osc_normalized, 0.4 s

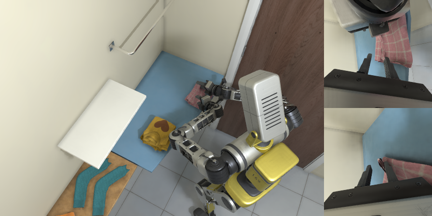R 593 -163 46, 87 16 -46, -36 -42 -83, 36. L 500 -76 63, 80 -9 -59, -58 6 -81, 36. Base. Camera -137 633 1554, 42 -29 -86, -57 -82 0

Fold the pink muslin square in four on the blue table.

[0.009, 0.002, 0.012, 0.045, -0.038, -0.011, 0.35, 0.000, 0.000, 0.000, 0.000, 0.000, 0.000, 0.35, 0.000, 0.000, 0.000]
